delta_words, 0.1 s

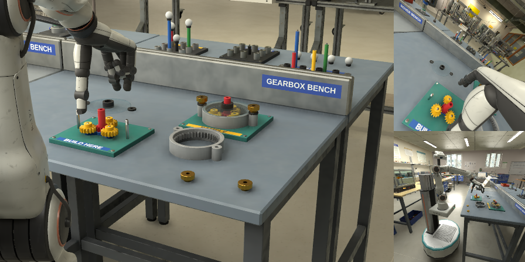R -215 426 1324, 2 100 5, 44 -6 90, 136, tips 21 -16 175, 33 143 179, 9 149 178, -14 57 93, -31 56 84. Base. Camera 536, 0 36 93, 100 0 0

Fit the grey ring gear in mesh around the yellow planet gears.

R right 24 down 1 near 7 cw 4t500500500i501506498m500500500r500501500l500500500 B500500500
